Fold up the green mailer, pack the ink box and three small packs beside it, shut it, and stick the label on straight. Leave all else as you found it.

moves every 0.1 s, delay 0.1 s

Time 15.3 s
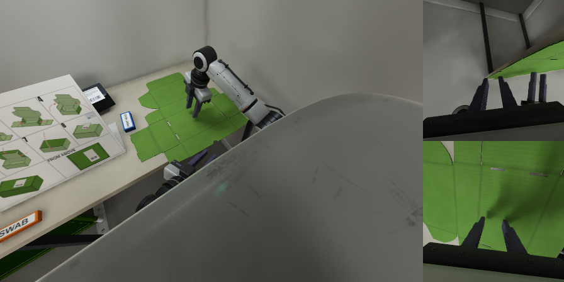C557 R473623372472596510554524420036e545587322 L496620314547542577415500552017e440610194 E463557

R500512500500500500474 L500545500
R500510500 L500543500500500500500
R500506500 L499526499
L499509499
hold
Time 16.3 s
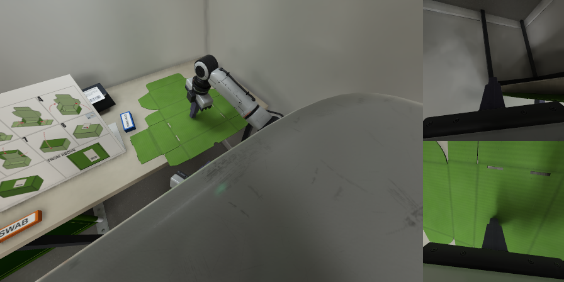C557 R474627368472595511554526420000e548591318 L495639314547542577414500552000e438609191 E463557

R505507489
hold
hold
R501508498 L490499514
R500508500 L482496527
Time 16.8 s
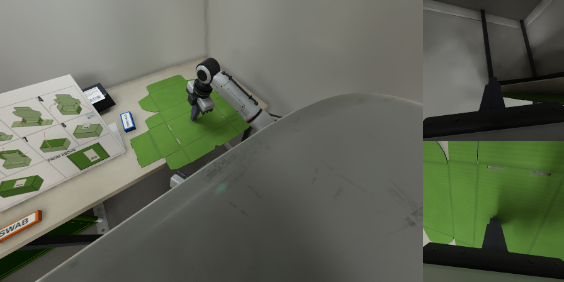C557 R475627366471595512554526420000e550592317 L495639314547542577414500552000e438609191 E463557

L485486525
R500507500 L492475516
L496466512e498499513
L498462512e498498515
L497462514e498497518
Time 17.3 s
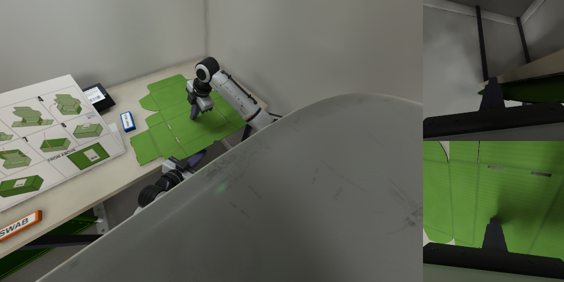C557 R474626367472595512554526420000e549592317 L489626325547543578414500551000e434608202 E463557

L495464517e496496521
L489470522
R501510497 L483478528
L479488531
L478495532
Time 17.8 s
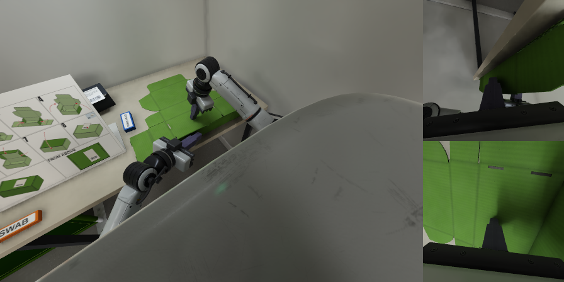C557 R474626367471595512554526420000e549592317 L483614336547543577415501552000e429604216 E463557

L479502530
L481508527
L487507518
hold
hold
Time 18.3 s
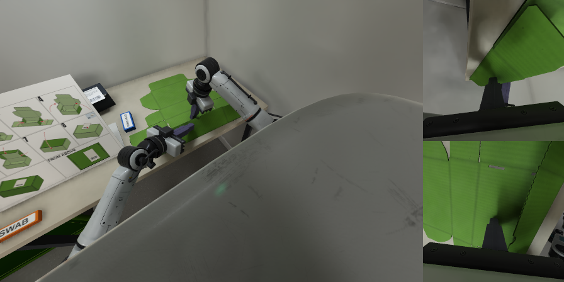C557 R474627367471595512554527420000e549592317 L476616346548543577415501553000e426600223 E463557

L498501500
L505496490
L513492479
L520497470
L520502467
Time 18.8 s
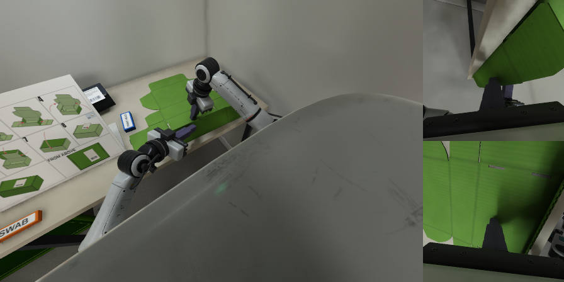C557 R474627367471595512554526420000e549592317 L481612338547542578414500552000e428603217 E463557

L509496464498500502500
L496484463495501503500
L484472463493501504500
L477466466492501504500
L484477478494501503500
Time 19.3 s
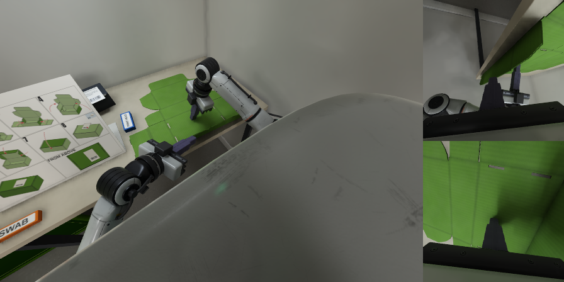C557 R474627367471595512554526420000e549592317 L480603321545550574415499552000e426605209 E463557

hold
hold
hold
L499500500
hold
R504507492 L497500498498505504500
